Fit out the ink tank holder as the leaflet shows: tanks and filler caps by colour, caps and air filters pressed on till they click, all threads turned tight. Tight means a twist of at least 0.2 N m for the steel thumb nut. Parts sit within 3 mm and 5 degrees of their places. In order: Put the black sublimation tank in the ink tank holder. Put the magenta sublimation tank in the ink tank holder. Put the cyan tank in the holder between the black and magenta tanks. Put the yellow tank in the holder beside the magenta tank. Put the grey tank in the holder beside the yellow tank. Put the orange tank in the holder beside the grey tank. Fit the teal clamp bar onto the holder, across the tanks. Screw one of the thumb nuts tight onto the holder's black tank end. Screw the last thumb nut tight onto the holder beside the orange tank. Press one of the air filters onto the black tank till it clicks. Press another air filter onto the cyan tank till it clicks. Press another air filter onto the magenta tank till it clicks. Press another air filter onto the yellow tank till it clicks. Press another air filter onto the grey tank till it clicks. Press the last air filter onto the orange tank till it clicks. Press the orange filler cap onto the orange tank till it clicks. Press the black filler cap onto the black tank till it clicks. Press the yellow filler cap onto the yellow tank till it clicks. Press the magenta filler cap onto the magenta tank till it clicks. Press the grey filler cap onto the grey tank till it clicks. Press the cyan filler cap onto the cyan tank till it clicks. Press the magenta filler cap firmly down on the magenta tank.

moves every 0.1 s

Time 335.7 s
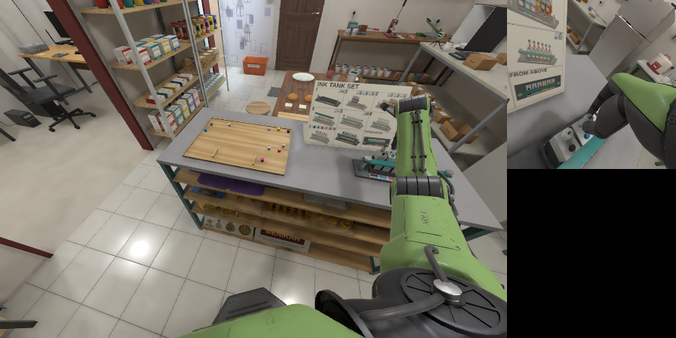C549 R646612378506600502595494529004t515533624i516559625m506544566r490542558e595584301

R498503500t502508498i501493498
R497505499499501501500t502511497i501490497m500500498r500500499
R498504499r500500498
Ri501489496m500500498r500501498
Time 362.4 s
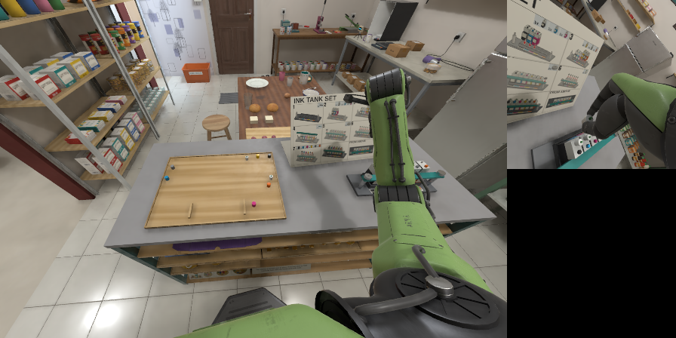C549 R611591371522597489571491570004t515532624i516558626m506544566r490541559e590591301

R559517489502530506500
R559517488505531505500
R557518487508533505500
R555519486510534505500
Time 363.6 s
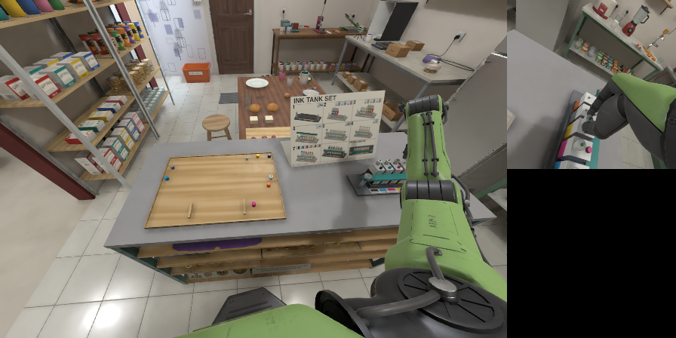C549 R650612363500600500600500492004t515532624i516558626m506544566r490541559e599583297

hold
R500500500
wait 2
R500502498500501499500t501511497i502490497m500501499r500501499
R499504497t501512496i502489496m500501498r500501498
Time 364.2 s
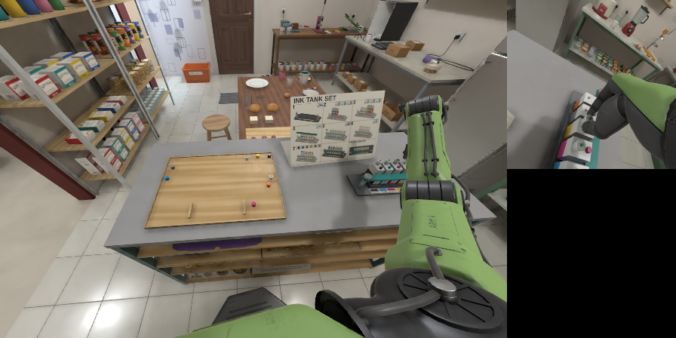C549 R650612363501600500600499492004t515532624i516558626m506544566r490542559e599583297

R499503498500501500500m500501498
Rm500500498r500501498
R499501500t501511497
R499503500500500500500
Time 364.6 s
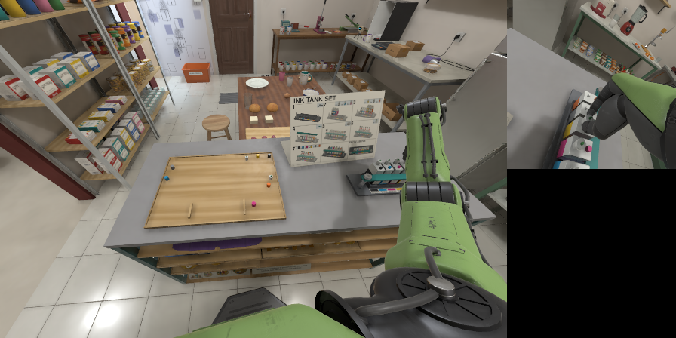C549 R650613362501600500600499490003t515533624i516558625m506545564r490543556e599584297

R500504499
R500504499500501500500
hold
hold
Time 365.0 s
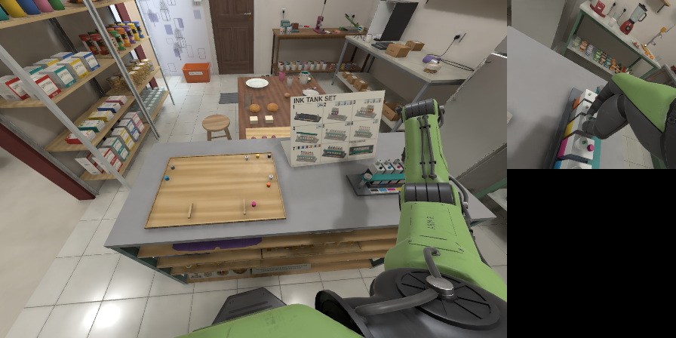C549 R650615362501600500599499490004t515533624i516558625m506545563r490543556e599584297

hold
R500500500
R499501500
R499502500
R500502500
hold
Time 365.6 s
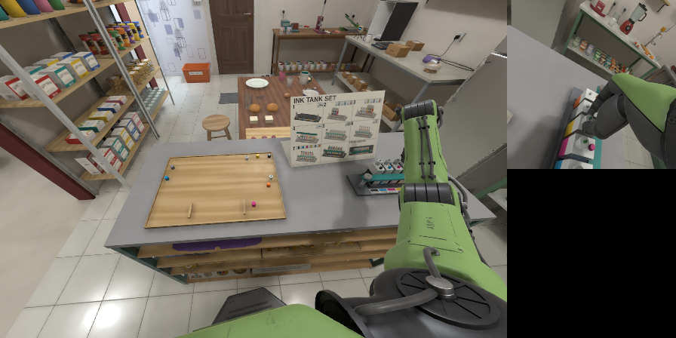C549 R650616362501600500599499489004t515533624i516558625m506545563r490543556e599585297

hold
hold
R499502500t502519494i503482493r500500501
R499505500t503528489i505474488
R499506500i505473487
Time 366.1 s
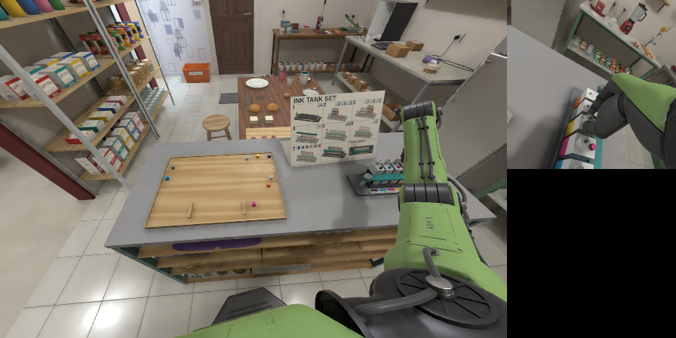C549 R650616363501600500599499489002t515534624i516558625m506545563r490543557e599585297

R500509500i505474488r500500499
R500511500499500499500t503525489
R500513500t503524490i505475489
hold
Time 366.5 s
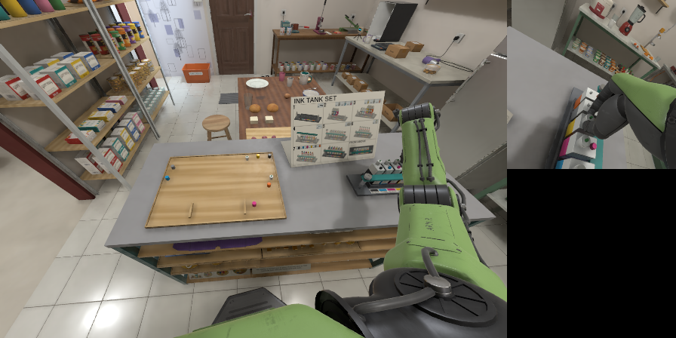C548 R650617363502600501599498490002t515534624i516558625m506545563r490543556e599586297

R502511500t503523491i505476490m500500499
R502507500
R501502500
R501498500499499501500i504477490
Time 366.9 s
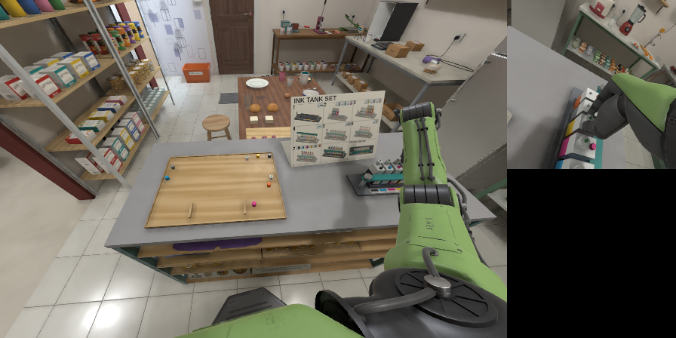C549 R650616362502600500599498490002t516534624i516558625m506545562r490543556e599585296

R501495500t502522492i504478490
R500494500t502521492i504479491
R500495500t502520493
R499496500i501480491
